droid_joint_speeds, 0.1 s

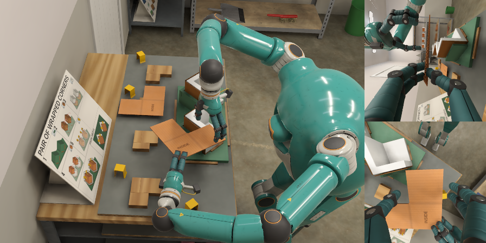R joints 135 40 -77 91 -62 94 146, 428 30 261, -5 2 -100, -43 90 4, 98, tips 0 -60 146, 12 55 147, -12 55 147. L joints 94 63 -78 67 4 85 77, 532 116 226, -34 -94 0, 1 0 -100, 0, tips 0 8 144, 12 -6 146, -12 -5 146. Torso joints 407. Base. Camera 687 930 1228, -13 -69 -71, -99 15 4

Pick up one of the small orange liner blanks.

[0.09, 0.00, 0.05, -0.11, 0.07, 0.12, -0.03, 0.18, 0.000, 0.000, 0.000, 0.000, 0.000, 0.000, 0.000, 0.000, 0.000, 0.00, 0.00, 0.00, 0.00, 0.00, 0.00, 0.00, 1.00, 0.000, 0.000, 0.000, 0.000, 0.000, 0.000, 0.000, 0.000, 0.000, 0.000, 0.000, 0.000, 0.00]
